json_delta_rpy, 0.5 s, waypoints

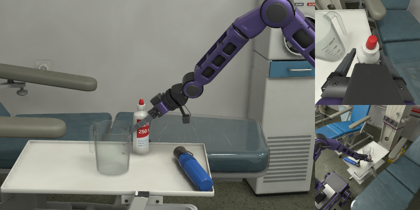R 644 -275 180, 70 -31 -65, -39 -92 1, 71. Camera 842 1350 825, -15 -93 -33, -99 16 2

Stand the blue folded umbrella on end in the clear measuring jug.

{"arm": {"position": {"x": -10.3, "y": 5.4, "z": 9.0}, "rotation": {"roll": -0.1, "pitch": 0.2, "yaw": 0.0}, "grip": 1.00}}
